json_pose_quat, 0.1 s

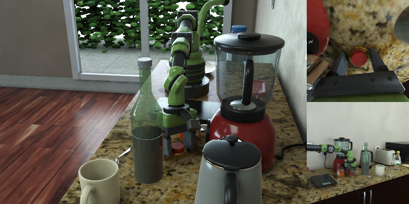R 189 -437 852, 9 -10 -99, -48 -88 5, 61. Camera 553 -1129 1316, -49 78 -39, 85 52 -3
{"arm": {"position": [0.189, -0.437, 0.852], "rotation": [0.039, 0.967, -0.244, 0.056], "gripper": 0.061}}

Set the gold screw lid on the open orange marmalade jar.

{"arm": {"gripper": 0.021}}
